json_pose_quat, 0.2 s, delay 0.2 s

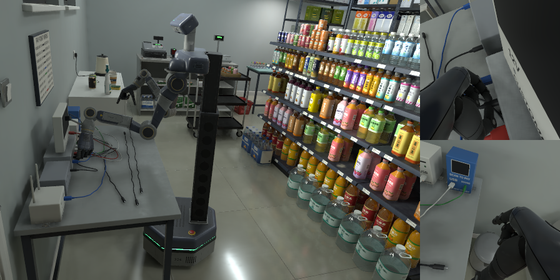R 441 -271 158, 0 34 -94, 100 1 0, 72, tips 15 -12 123, 15 106 124, 6 44 74, -10 40 66, -21 40 59. L 549 376 31, 33 0 -94, 35 -93 13, 0, tips 14 -37 106, 19 -56 109, 7 -46 63, -10 -43 56, -22 -42 51. Base. Camera 6 1782 752, -8 -93 -37, -99 4 10
{"right": {"position": [0.441, -0.271, 0.158], "rotation": [0.121, -0.693, -0.700, -0.123], "gripper": 0.072, "thumb": [0.015, -0.012, 0.123], "index": [0.015, 0.106, 0.124], "middle": [0.006, 0.044, 0.074], "ring": [-0.010, 0.040, 0.066], "little": [-0.021, 0.040, 0.059]}, "left": {"position": [0.549, 0.376, 0.031], "rotation": [0.034, 0.968, 0.187, 0.166], "gripper": 0.000, "thumb": [0.014, -0.037, 0.106], "index": [0.019, -0.056, 0.109], "middle": [0.007, -0.046, 0.063], "ring": [-0.010, -0.043, 0.056], "little": [-0.022, -0.042, 0.051]}, "base": [0.000, 0.000, 0.000]}

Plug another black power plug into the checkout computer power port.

{"right": {"thumb": [0.015, -0.012, 0.124], "index": [0.015, 0.105, 0.124], "little": [-0.021, 0.039, 0.059]}, "left": {"position": [0.553, 0.378, 0.031], "rotation": [0.036, 0.968, 0.187, 0.166], "thumb": [0.020, -0.062, 0.087], "index": [0.025, -0.030, 0.088], "middle": [0.007, -0.046, 0.062], "ring": [-0.010, -0.043, 0.055], "little": [-0.021, -0.042, 0.051]}}
